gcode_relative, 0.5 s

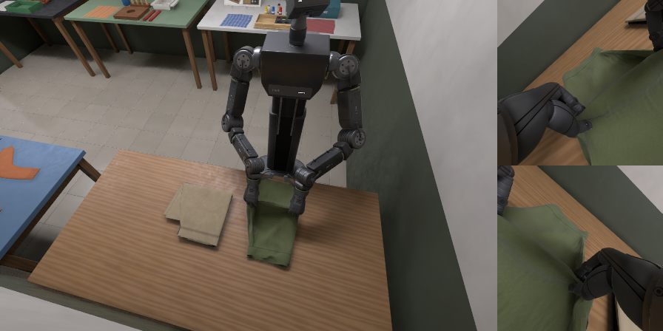R 544 -85 54, 0 7 -100, 100 -7 0, 3, tips 16 29 105, 20 44 106, 4 44 105, -10 39 102, -23 40 92. L 556 87 54, 0 -7 -100, -100 7 0, 2, tips 14 -24 105, 19 -40 105, 2 -39 105, -11 -39 102, -24 -40 92. Base. Camera 999 14 1045, -55 -15 -82, -20 98 -4

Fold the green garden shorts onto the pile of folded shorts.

T1 G91 G1 X-0.1 Y0.2 Z13.7 A0.0 B0.0 C0.0 S0.1
T1 M100 (middle) -0.4 -1.2 0.0
T2 G91 G1 X-0.2 Y0.0 Z12.9 A0.0 B0.0 C0.0 S0.2
